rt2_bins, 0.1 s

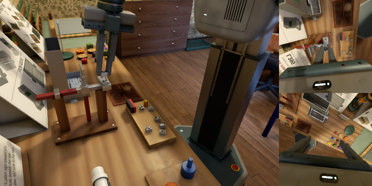R 444 -444 347, 0 0 -100, 0 -100 0, 128. L 580 -92 194, 16 -5 -99, -94 31 -17, 17. Base. Camera 843 357 452, -56 -62 -55, -75 66 3

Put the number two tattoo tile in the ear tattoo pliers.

0 128 128 128 128 128 128 0 128 128 126 128 128 128 255 128 128 128
